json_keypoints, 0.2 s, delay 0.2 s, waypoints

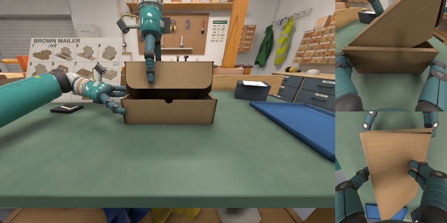R 531 41 978, -2 1 -100, 100 1 -2, 84, tips 0 -54 145, 12 47 146, -12 47 147. L 552 111 895, -3 -96 -27, -100 4 -1, 126, tips 0 89 137, 12 -89 137, -12 -87 138. Base. Head 0 24. Camera 196 0 1013, 91 0 -41, 0 -100 0
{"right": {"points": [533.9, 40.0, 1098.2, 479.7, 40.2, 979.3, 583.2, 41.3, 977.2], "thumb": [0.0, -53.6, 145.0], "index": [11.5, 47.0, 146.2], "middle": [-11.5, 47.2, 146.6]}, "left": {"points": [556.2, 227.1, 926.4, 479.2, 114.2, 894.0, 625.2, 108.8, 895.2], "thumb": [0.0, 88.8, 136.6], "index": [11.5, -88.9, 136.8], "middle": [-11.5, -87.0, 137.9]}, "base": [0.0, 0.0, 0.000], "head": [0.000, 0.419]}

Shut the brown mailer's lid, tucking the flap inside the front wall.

{"right": {"points": [507.7, 39.6, 1068.2, 486.1, 40.0, 942.2, 572.8, 40.4, 958.2], "thumb": [0.0, -43.0, 145.5], "index": [11.5, 47.6, 146.3], "middle": [-11.5, 47.7, 146.8]}, "left": {"points": [557.1, 226.8, 926.2, 479.6, 114.3, 893.7, 625.5, 108.1, 895.1], "thumb": [0.0, 75.8, 142.9], "index": [11.5, -79.6, 141.2], "middle": [-11.5, -77.0, 142.8]}, "base": [-0.7, 0.1, 0.000], "head": [0.000, 0.417]}
